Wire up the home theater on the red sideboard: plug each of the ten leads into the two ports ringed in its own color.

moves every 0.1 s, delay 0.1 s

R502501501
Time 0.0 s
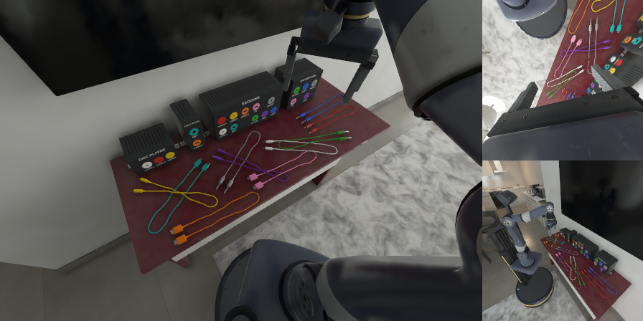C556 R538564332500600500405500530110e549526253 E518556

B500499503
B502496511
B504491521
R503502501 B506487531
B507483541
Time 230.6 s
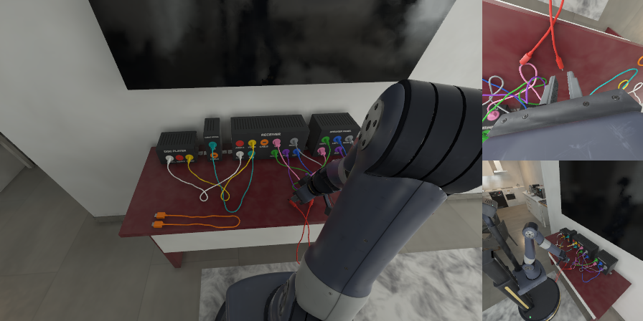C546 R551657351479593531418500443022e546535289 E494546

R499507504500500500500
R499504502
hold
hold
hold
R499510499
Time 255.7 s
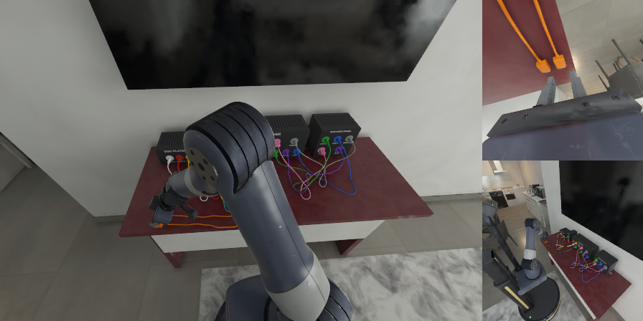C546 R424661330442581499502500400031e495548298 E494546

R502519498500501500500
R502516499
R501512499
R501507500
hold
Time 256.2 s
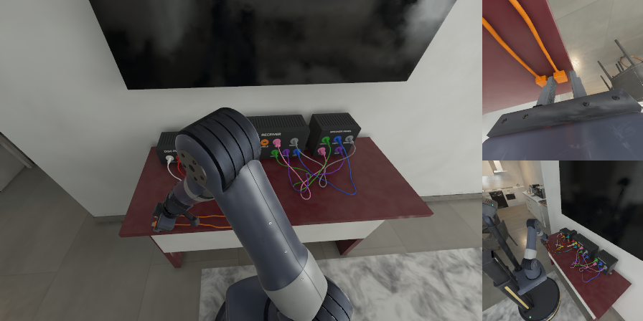C546 R424669329442581500500500400031e492551301 E494546

hold
R501502500500500500469
hold
hold
hold
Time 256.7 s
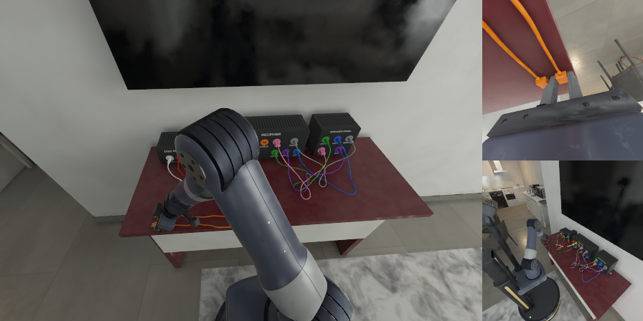C546 R424669329441581499501500400020e492551301 E494546

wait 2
R502492500500501500500
R503481501500502499500
R504474503500504495500
R505471505499507491500
R507466507499510489500
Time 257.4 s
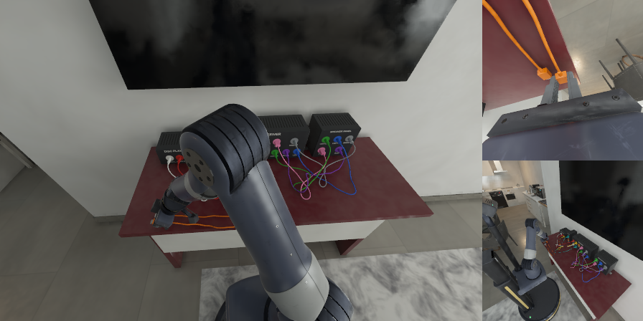C546 R425660330446584502496499400020e497545295 E494546

R510458511499515488500
R515452517499519490500
R520453523499522495500
R525459529500524499500
R530469535500524500500
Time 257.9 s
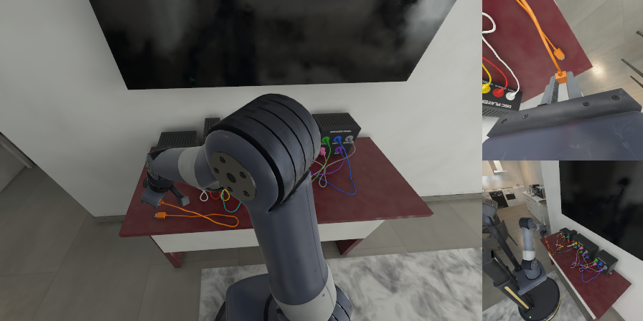C546 R433636339462591515464500407020e510537285 E494546

R535480540500525500500
R539491542500526500500
R540499543500526500500
R540506543500526500500
R537515543500526500500
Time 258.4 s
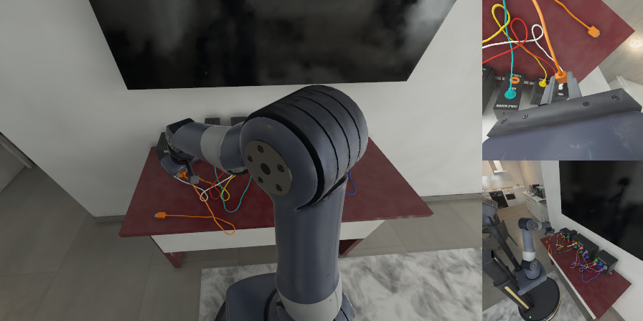C546 R452629362473591530425500434020e515536288 E494546

R533524542501525500500
R527533539501523500500
R521541536501523500500
R515544533505521501500
R510540530511517502500
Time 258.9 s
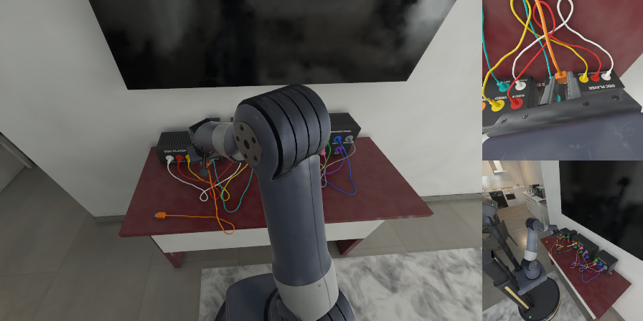C546 R467645383489591540403500474020e509545304 E494546

R508535528515513502500
R503526528512509502500
R500517528507505502500
R500510523504503501500
R500504513
